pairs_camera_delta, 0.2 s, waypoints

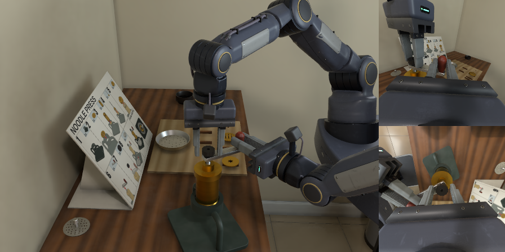R 45 56 847, 1 87 49, -100 3 -3, 42. L 123 34 869, -65 -38 66, 76 -33 56, 21. Base. Camera 731, 0 -87 -50

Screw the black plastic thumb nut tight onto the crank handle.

R: position x=+0 y=+0 z=-1 rotation rx=+0.0 ry=-45.5 rz=-25.4 | L: position x=+0 y=-1 z=-1 rotation rx=-0.3 ry=+0.3 rz=+0.5 grip=-5 | base forward=+0 left=+0 turn_left=+0.0
